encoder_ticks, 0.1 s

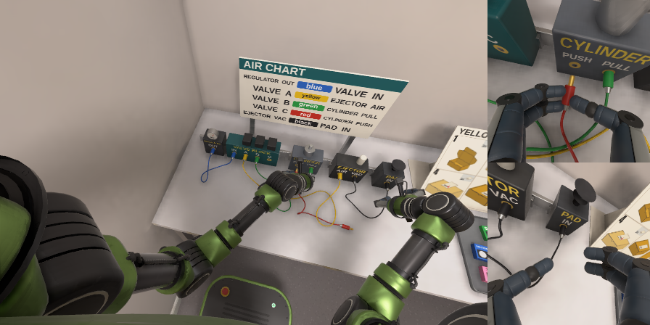R joints 31 2 111 29 -100 34, 541 -420 115, 65 -28 -70, 19 -84 51, 40, tips 0 -29 129, 12 28 131, -12 28 130. L joints -34 7 88 16 -42 111, 582 -81 43, 63 5 -78, 12 -99 3, 5, tips 0 10 126, 12 -12 132, -12 -13 131. Torso joints 697. Base. Camera 101 15 839, 52 13 -84, 24 -97 0
2398,2067,3305,2372,908,2431,40,0,-29,129,12,28,131,-12,28,130,1656,2125,3055,2227,1572,3305,5,0,10,126,12,-12,132,-12,-13,131,697,0,0,2048

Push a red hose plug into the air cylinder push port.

2398,2066,3306,2373,908,2431,40,0,-30,129,12,28,131,-12,29,130,1656,2128,3048,2224,1577,3305,0,0,-2,118,12,3,123,-12,-1,124,697,0,0,2048
